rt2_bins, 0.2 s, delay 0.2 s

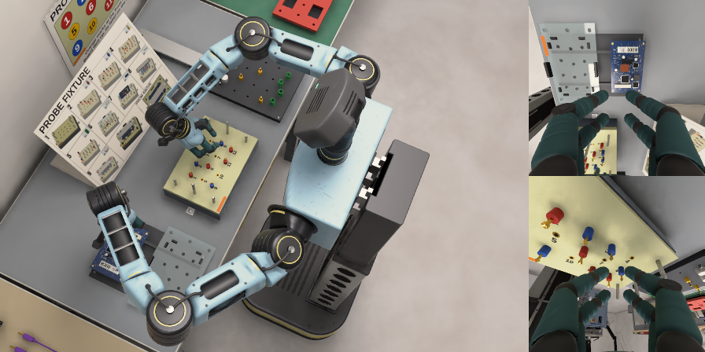R 393 -35 101, -38 -31 -87, 63 -78 0, 20, tips 18 -18 131, 19 18 131, -19 17 131, -19 -17 131. L 461 301 179, 0 0 -100, 100 -2 0, 22, tips 19 19 131, 19 -19 131, -19 -19 131, -19 19 131. Base. Camera 11 568 1672, 12 -34 -93, -91 -42 4

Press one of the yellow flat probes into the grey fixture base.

0 130 92 128 129 128 119 212 128 128 128 128 128 128 128 128 128 128 128 128 128 128 128 128 128 128 205 128 128 128 128 128 128 128 128 128 128 128 128 128 128 128
